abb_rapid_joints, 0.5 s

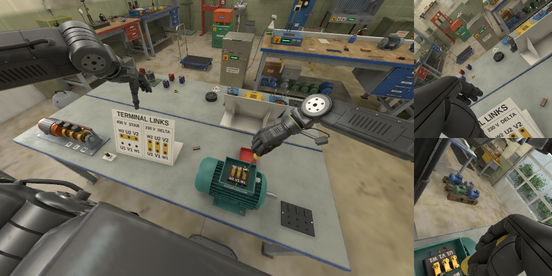R joints 93 39 -100 94 134 -67 -82, 452 -65 394, -2 11 -99, -55 83 11, 21, tips 13 21 104, 18 52 105, 4 56 104, -11 50 102, -23 52 92. L joints 8 109 4 125 84 -64 53, 443 371 527, 0 0 -100, -98 -21 0, 81, tips 13 10 103, 18 -89 104, 3 -90 105, -11 -90 102, -24 -88 86. Torso joints 936. Base. Camera 127 27 802, 61 21 -77, 33 -94 0
T_ROB_R: MoveAbsJ [92.9,38.7,-100.4,94.0,134.1,-66.9,-81.7], vmax, fine, tool0;
T_ROB_R: g_MoveTo 20.6;
T_ROB_R: Set_thumb [13.3,21.3,103.9];
T_ROB_R: Set_index [17.7,52.5,104.6];
T_ROB_R: Set_middle [4.0,56.5,104.4];
T_ROB_R: Set_ring [-11.0,49.5,102.1];
T_ROB_R: Set_little [-22.8,51.9,91.8];
T_ROB_L: MoveAbsJ [7.8,109.1,3.6,124.5,83.5,-63.9,52.7], vmax, fine, tool0;
T_ROB_L: g_MoveTo 80.6;
T_ROB_L: Set_thumb [12.6,10.4,103.3];
T_ROB_L: Set_index [17.7,-89.0,104.3];
T_ROB_L: Set_middle [3.4,-89.5,105.2];
T_ROB_L: Set_ring [-10.5,-90.1,102.1];
T_ROB_L: Set_little [-23.7,-87.9,85.7];
Set_torso [936.2];
Set_base [0.0,0.0,0.0];

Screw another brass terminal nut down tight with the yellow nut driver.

T_ROB_R: MoveAbsJ [94.4,42.1,-103.0,99.7,132.2,-56.3,-69.7], vmax, fine, tool0;
T_ROB_R: g_MoveTo 5.5;
T_ROB_R: Set_thumb [14.2,48.2,94.0];
T_ROB_R: Set_index [16.7,42.2,101.3];
T_ROB_R: Set_middle [4.4,42.1,98.0];
T_ROB_R: Set_ring [-10.8,48.5,101.8];
T_ROB_R: Set_little [-22.8,52.8,91.8];
T_ROB_L: MoveAbsJ [7.4,109.1,3.7,124.4,83.4,-63.8,52.7], vmax, fine, tool0;
Set_base [-0.1,0.0,0.0];
